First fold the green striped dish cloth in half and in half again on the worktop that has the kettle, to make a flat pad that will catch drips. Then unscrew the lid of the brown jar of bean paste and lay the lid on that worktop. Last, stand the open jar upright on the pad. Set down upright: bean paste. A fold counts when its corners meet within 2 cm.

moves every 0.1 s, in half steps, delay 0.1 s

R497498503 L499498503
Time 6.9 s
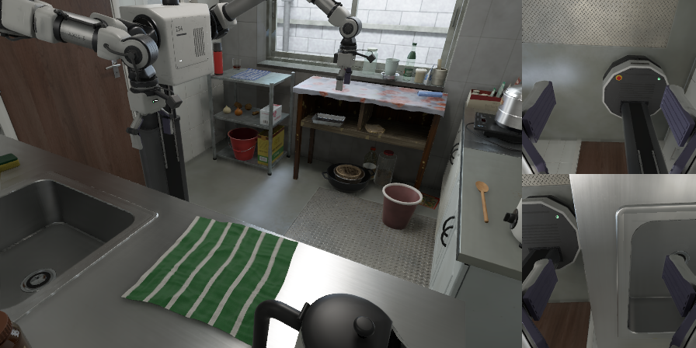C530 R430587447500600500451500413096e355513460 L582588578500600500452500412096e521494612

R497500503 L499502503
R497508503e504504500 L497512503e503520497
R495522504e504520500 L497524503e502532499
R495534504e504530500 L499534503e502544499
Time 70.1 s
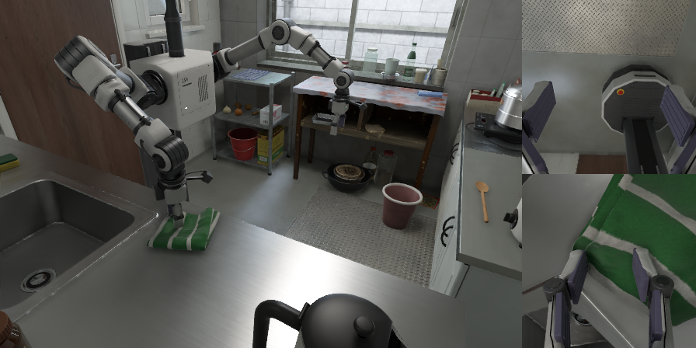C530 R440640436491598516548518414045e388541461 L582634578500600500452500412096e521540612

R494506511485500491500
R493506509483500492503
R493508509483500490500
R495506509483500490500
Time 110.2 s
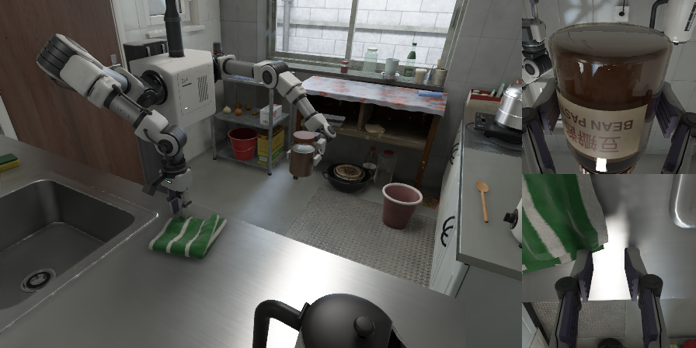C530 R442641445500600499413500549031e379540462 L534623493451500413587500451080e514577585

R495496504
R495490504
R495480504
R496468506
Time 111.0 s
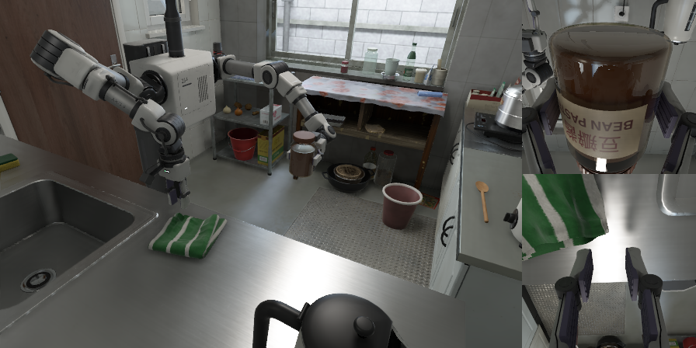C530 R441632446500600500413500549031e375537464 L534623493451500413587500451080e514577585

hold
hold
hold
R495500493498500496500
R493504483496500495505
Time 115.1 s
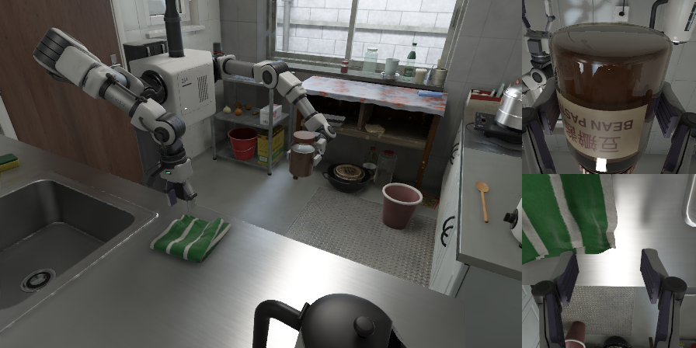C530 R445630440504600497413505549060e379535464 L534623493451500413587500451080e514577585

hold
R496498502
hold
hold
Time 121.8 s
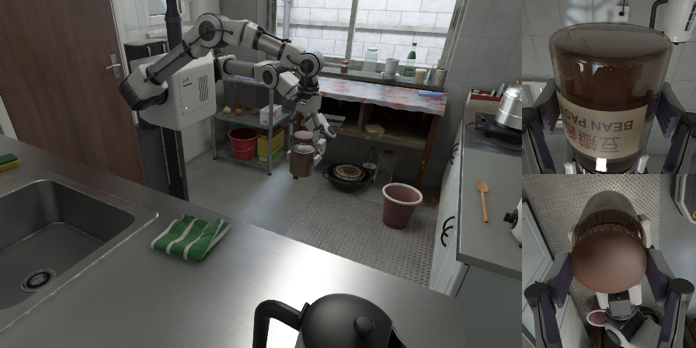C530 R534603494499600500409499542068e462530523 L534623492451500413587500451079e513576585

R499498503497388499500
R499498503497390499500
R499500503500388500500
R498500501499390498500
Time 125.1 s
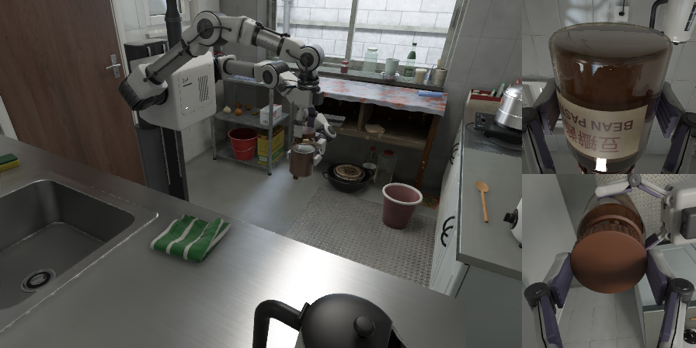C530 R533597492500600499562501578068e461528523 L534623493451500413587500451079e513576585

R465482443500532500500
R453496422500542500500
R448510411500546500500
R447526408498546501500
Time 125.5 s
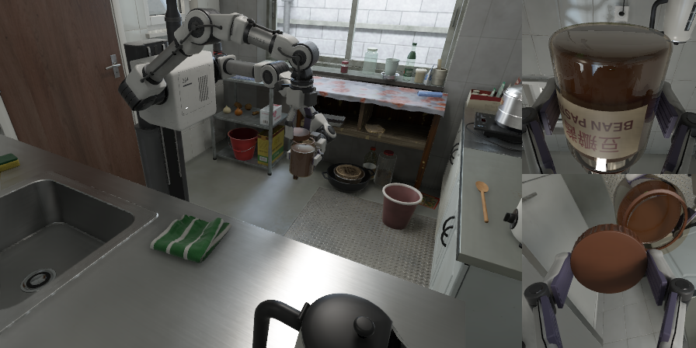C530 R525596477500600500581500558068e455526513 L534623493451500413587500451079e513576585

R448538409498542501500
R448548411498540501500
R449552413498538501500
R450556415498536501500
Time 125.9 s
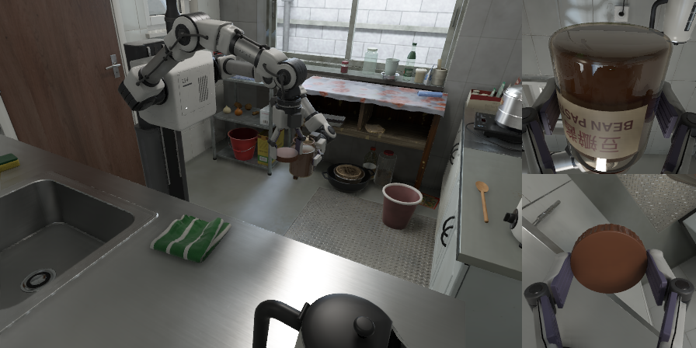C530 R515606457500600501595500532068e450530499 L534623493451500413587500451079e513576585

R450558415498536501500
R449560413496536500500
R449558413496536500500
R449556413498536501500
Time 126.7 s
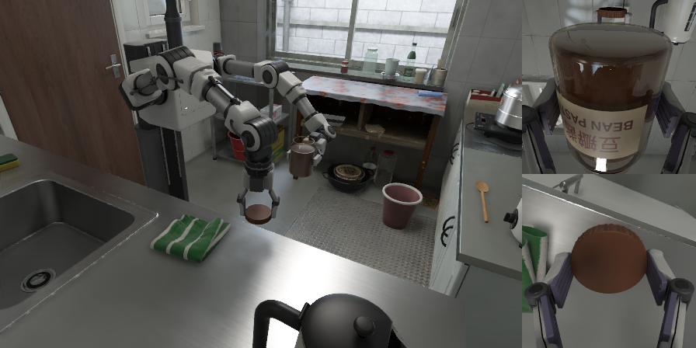C530 R496631422500600501599500484068e442550475 L534623492451500413587500451079e513576585

R476552465497512499500
R485542480
R492532492
R496518500
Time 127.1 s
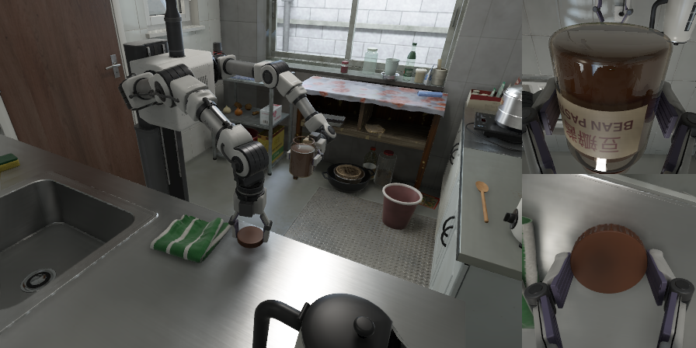C530 R493640416500600500598500479068e442558471 L534623492451500413587500451079e513576585

R497506503498500501521
hold
R498500505
hold
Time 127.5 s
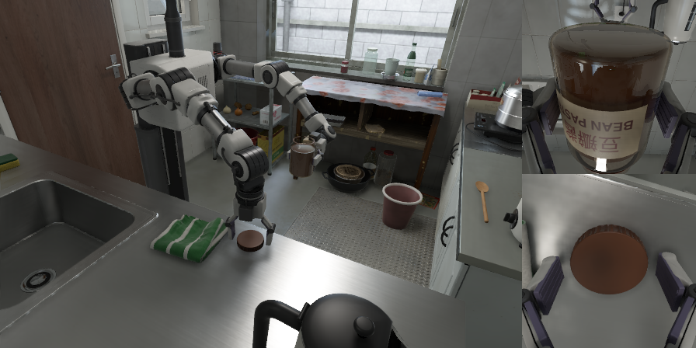C530 R493642415500600499598500479089e442559471 L534623492451500413587500451079e513576585

hold
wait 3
R496494506
hold
hold
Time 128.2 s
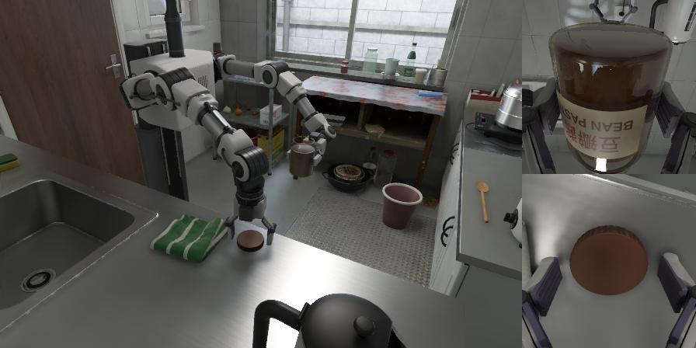C530 R493642416500600499598500479089e442559471 L534623492451500413587500451079e513576585

hold
R498488505
R498478505
R501462513
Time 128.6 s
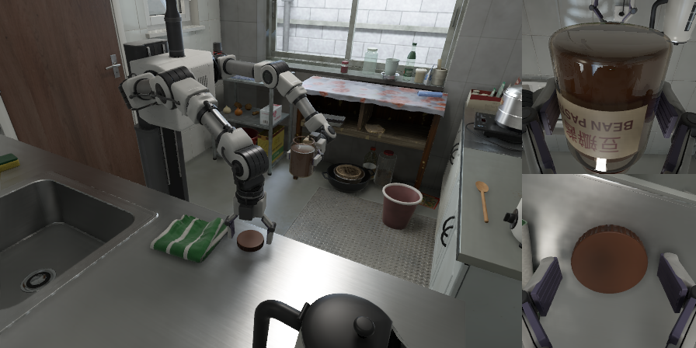C530 R493640416500600499598500479089e442558472 L534623492451500413587500451079e513576585

R507448525
R517440543
R527438558
R535440574
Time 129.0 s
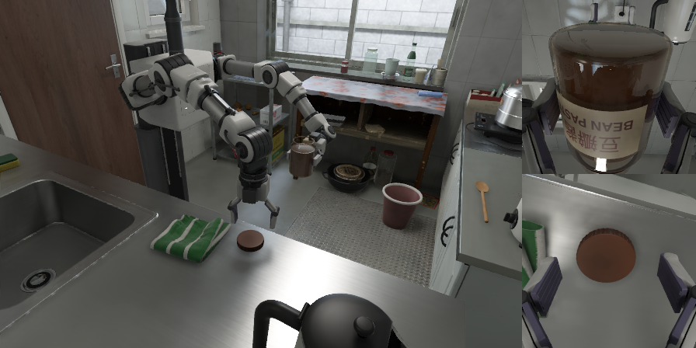C530 R497629423500600499598500479089e442548476 L534623492451500413587500451079e513576585

R540442583500500500503
R543444588
R543446588502502499500
R543446588
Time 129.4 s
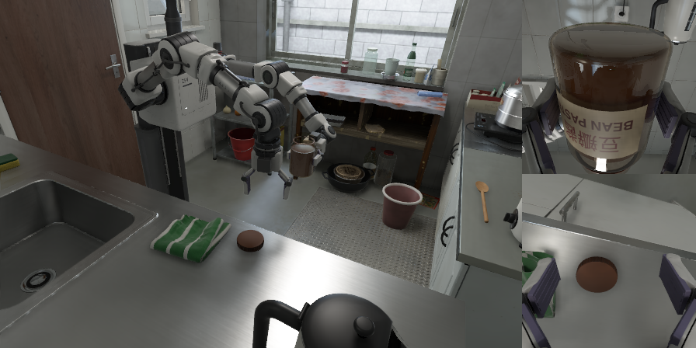C530 R506618440500600499598500478092e446537487 L534623492451500413587500451079e513576585

R542446586
R543446588
R543446588502502499504
R543446588
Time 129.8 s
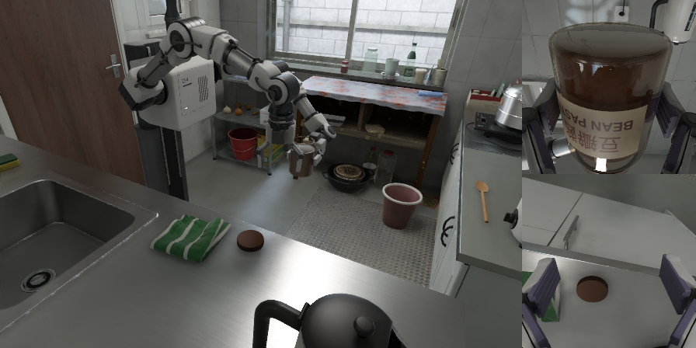C530 R515607457500600499597500477093e450529499 L534623492451500413587500451079e513576585

R543450588502504499500
R543458588503508501500
R544468586502512499500
R544480586502518499500
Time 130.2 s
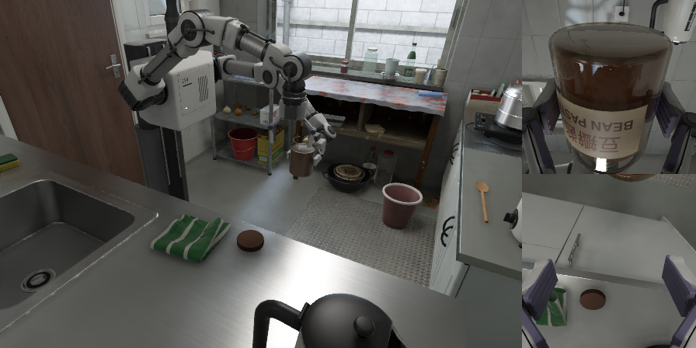C530 R524599475500600499596500472096e455526512 L534623493451500413587500451079e513576585

R541490585502524499500
R538496577502526499500
R531498567502524499500
R522498550502518499500
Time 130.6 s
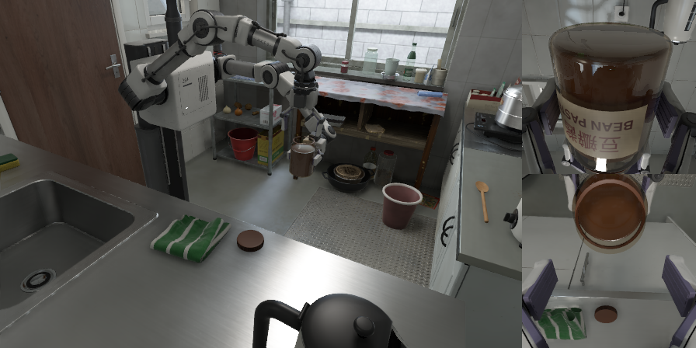C530 R532598490499600499590500456096e460528522 L534623493451500413587500451079e513576585

R512500532502510499500
R505500515
hold
hold
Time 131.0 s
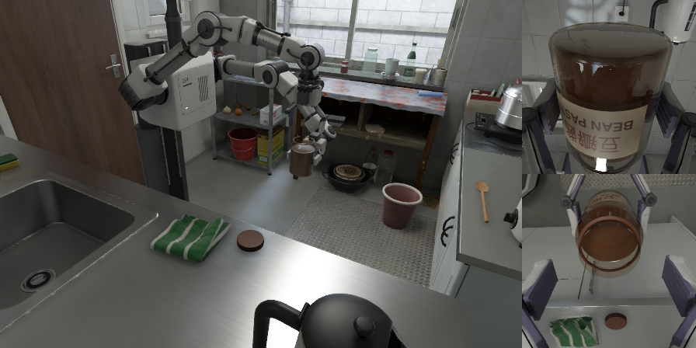C530 R534598494499600500588500452096e462529524 L534623493451500413587500451079e513576585

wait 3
R496498502
hold
R496498502
hold
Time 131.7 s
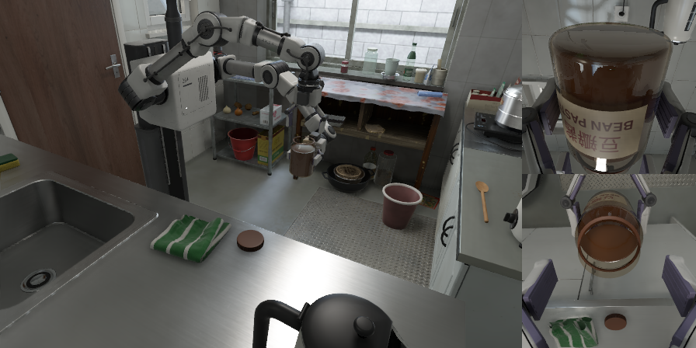C530 R534598494500600500588500452096e461529524 L534623493451500413587500451079e513576585

hold
R496510502
R496524502
R497544503
R497556503
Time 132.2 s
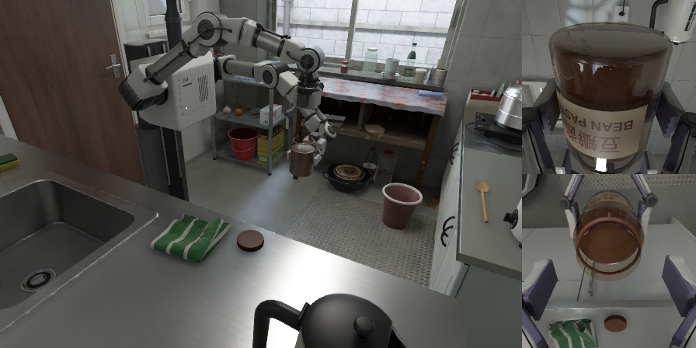C530 R534601493500600500588500452096e462530523 L534623493451500413587500451079e513576585

R499556503
R496548502
R496534502497502499500
R497520503
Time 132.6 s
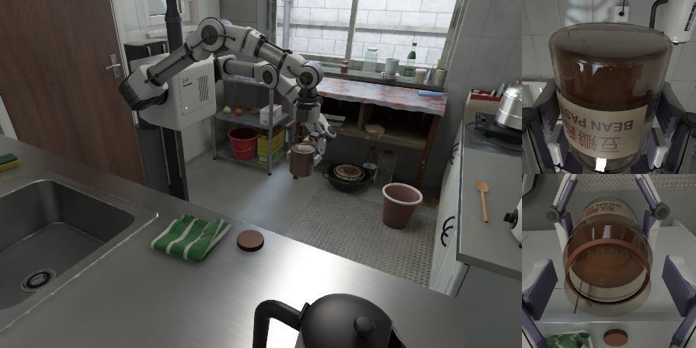C530 R534613493499600500588501452096e464533523 L534623493451500413587500451079e513576585

R497506503
R497500503
hold
R497498503500500500460
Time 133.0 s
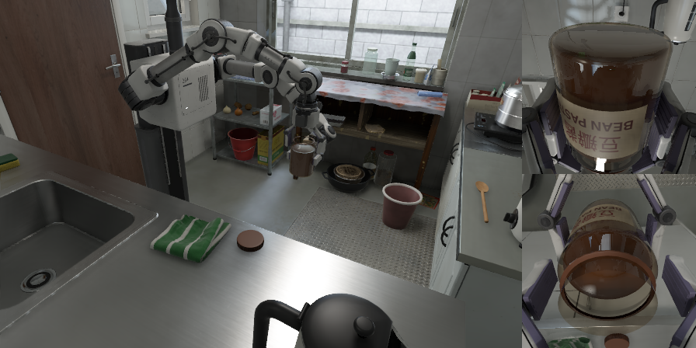C530 R534615493500600499587500451096e465534523 L534623493451500413587500451079e513576585

R496498502500500500460
R496498502500500500460
R498498501500500500460
R499498503500500500490
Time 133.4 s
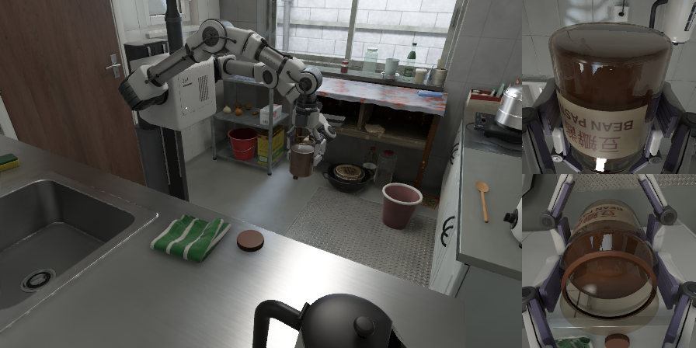C530 R534615493499600500587500451080e465534523 L534623492451500413587500451079e513576585

R499498503499500498490
R497498503499500498490
hold
hold
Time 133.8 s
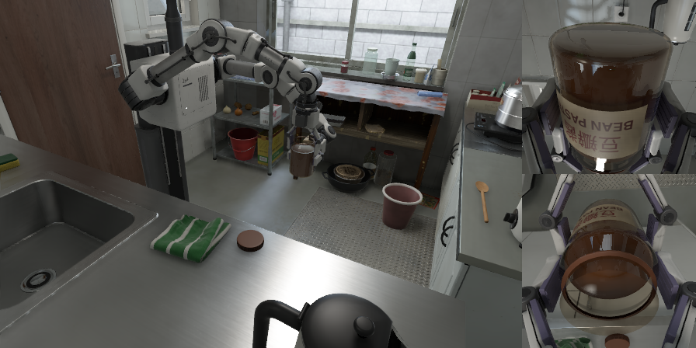C530 R534615493500600499587500451080e465533523 L534623493451500413587500451079e513576585

hold
hold
hold
L497494503498500501516
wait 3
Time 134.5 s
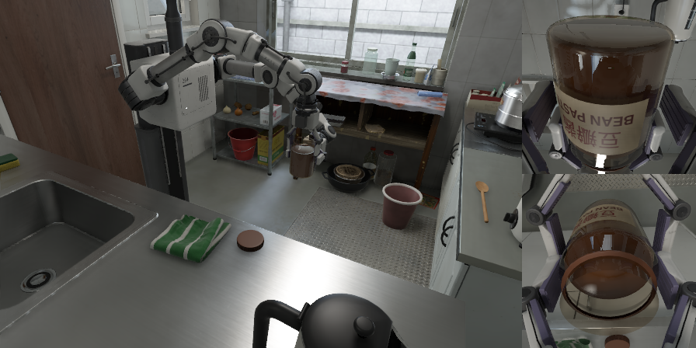C530 R534616493500600499587500451080e465534523 L534623492451500413587500451096e513576585

L497500508
L502498514
L509498526
L517496539
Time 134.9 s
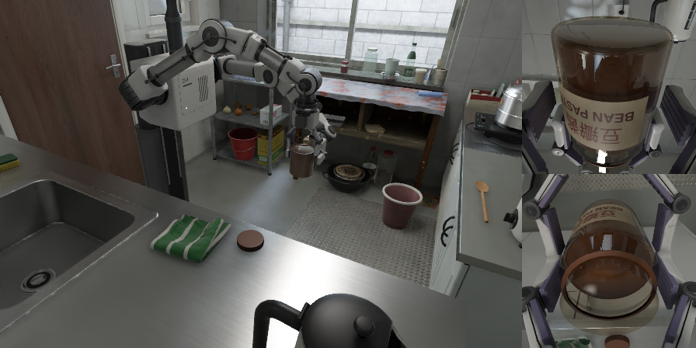C530 R534616493500600499587500451080e465534523 L535623495451500413587500451096e514575586

R493492499 L525496552
R486490493500502500500 L532494563
R472486480500506500500 L533490571
R456484465500508500500 L535484570
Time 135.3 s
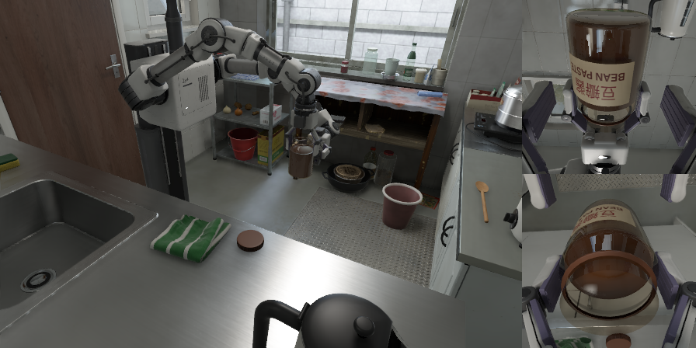C530 R532615491500600500586500449080e463532522 L542622507451499413587500451096e519571592

R442480451500512500500 L531480565
R431478443500514500500 L526480554
R426472436500516500500 L518482542
R424472435498516501500 L513486529
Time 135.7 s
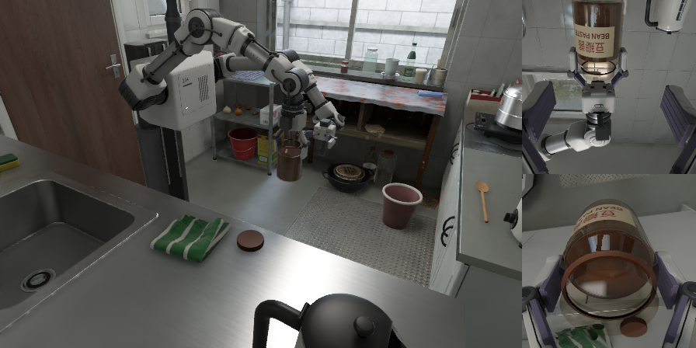C530 R519612479500600500581500441080e454524514 L548619518451500413587500451096e524567599

R424474435498516501500 L505490517
R424478435500516500500
R424482435500516500500 L497498503
R424486435498514501500
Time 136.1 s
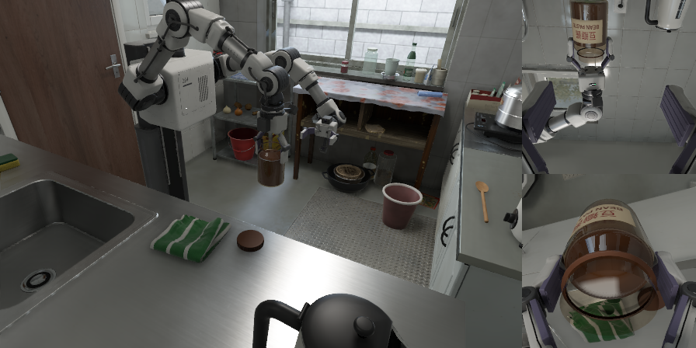C530 R503608465501600500574500432080e441519503 L549618520451500413587500451096e525566600

R426490436498514501500
R426492436501514502500
R426496436501512502500
R426496436498512501500
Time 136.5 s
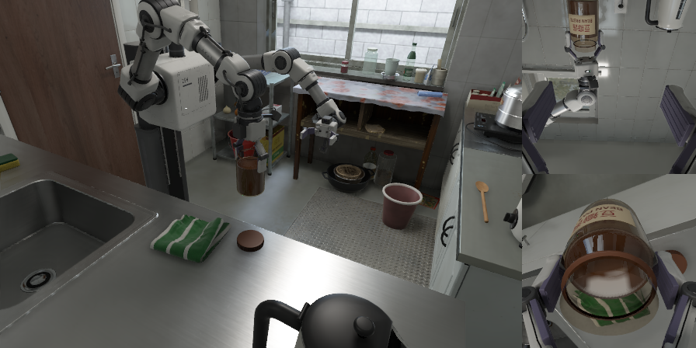C530 R489608451500600501567500426080e428518490 L549618520451500413587500451096e525566600

R425494437498512501500
R425494439498512501500
R425494437498512501500
R426496436498514501500
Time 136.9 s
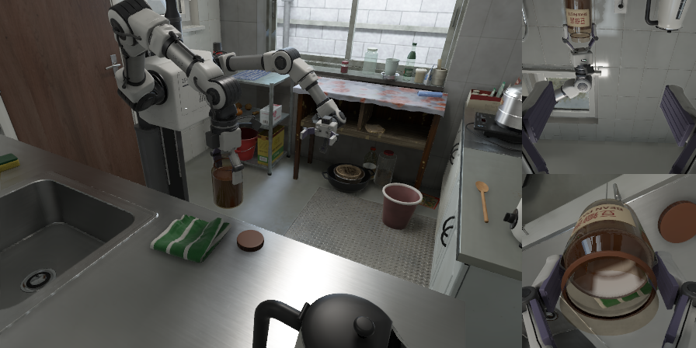C530 R473609438500600500561500420080e414521480 L549618520451500413587500451096e525566600

R427496438498512501500
R431498441498512501500
R437504447500510500500
R449512457500508500500
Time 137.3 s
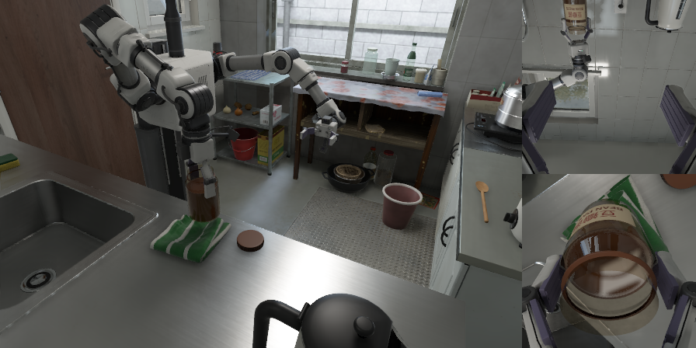C530 R459610425500600500554500416080e401526471 L549618520451500413587500451096e525566600

R463520470
R475526483
R485526491
R493522499
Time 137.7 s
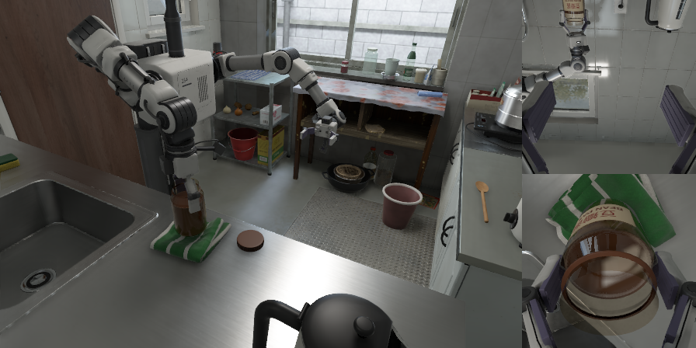C530 R454616419500600500552500415080e397531467 L549618520451500413587500451096e525566600

R494518502
R497514503
R498508505
R498502505
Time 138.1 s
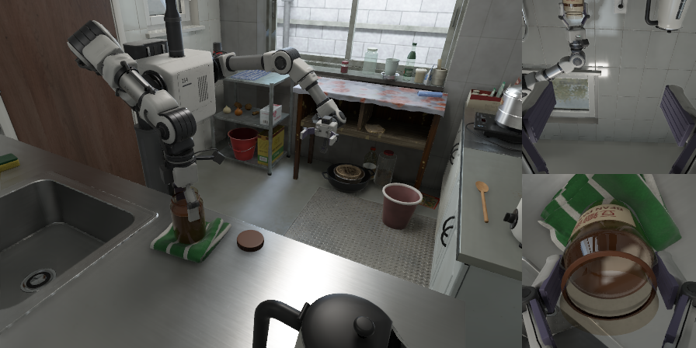C530 R453621419500600500552500415080e398533466 L549618520451500413587500451096e525566600

hold
R499494503
hold
hold
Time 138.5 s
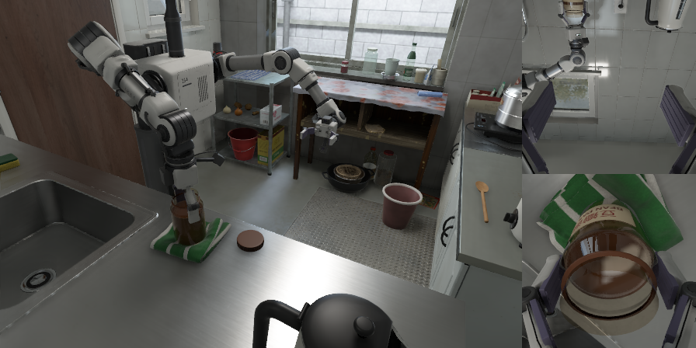C530 R453622419500600500552500415080e398533466 L549618520451500413587500451096e525566600

R498492505
R498496505498502501516
hold
R498498505500500500500
hold
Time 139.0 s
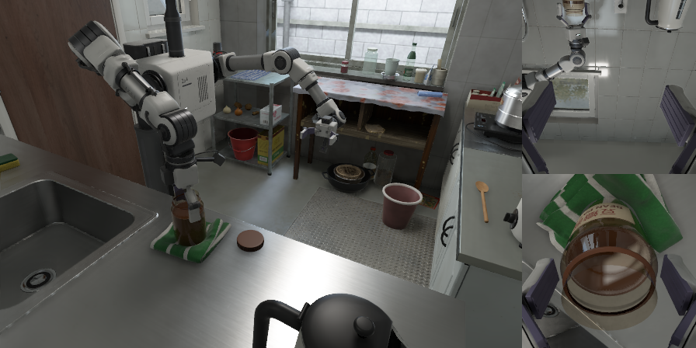C530 R453621419500600499552499414096e398533466 L549618520451500413587500451096e525566600

R498498501
R499492503
R498484505
R498472505
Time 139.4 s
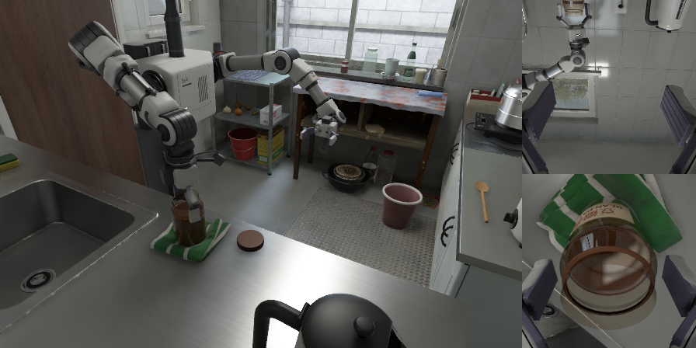C530 R454621419500600500552500414096e398532466 L549618520451500413587500451096e525566600

R500460504
R500448504
R504444509
R514446518
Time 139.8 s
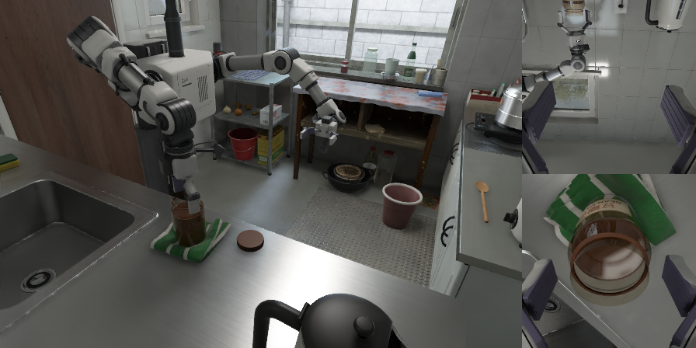C530 R454613420500600500552499414096e397529468 L549618520451500413587500451096e525566600

R525450528
R540458542
R553462551
R560466559
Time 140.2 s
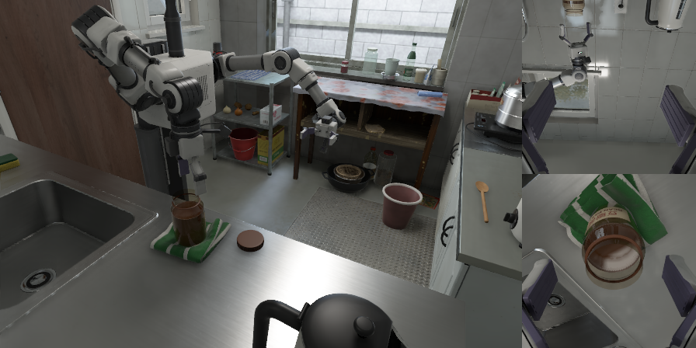C530 R460603426500600499552499414096e403522475 L549618520451500413587500451096e525566600

R561468561
R555472557
R545476548
R532482534
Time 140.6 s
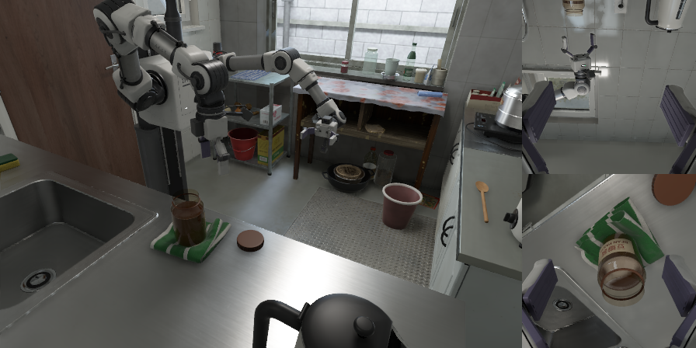C530 R473597437499600499552499414096e413517483 L549618520451500413587500451096e525566600

R520490522
R509494511
hold
hold
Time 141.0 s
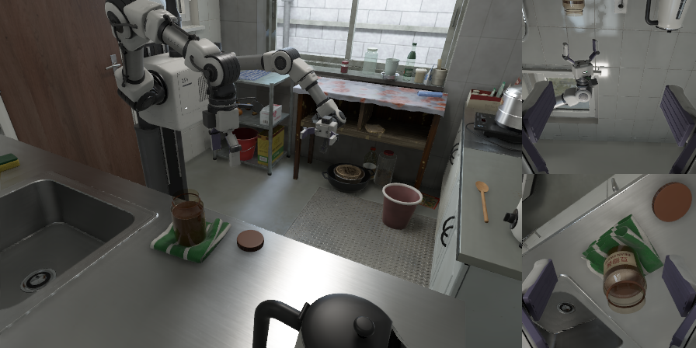C530 R477595441500600499552500414096e415516485 L549618520451500413587500451096e525566600

R497498503
hold
hold
hold
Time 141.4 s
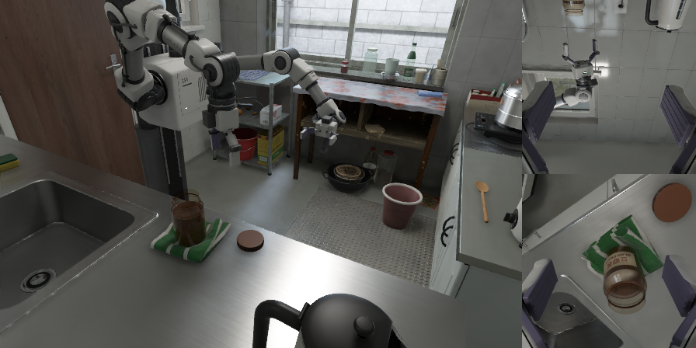C530 R476595441500600500552500414096e415516485 L549618520451500413587500451096e525566600

hold
hold
hold
hold
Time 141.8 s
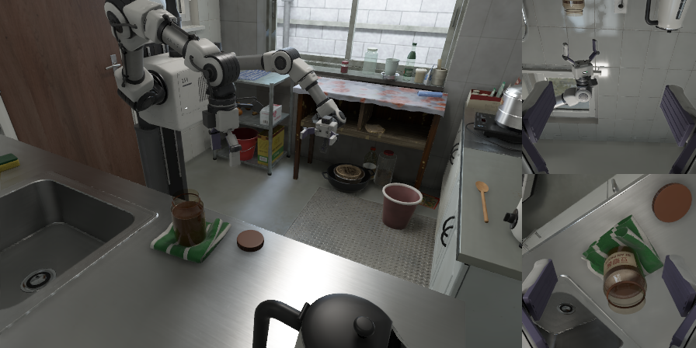C530 R476595441500600500552500414096e415516485 L549618520451500413587500451096e525566600

done
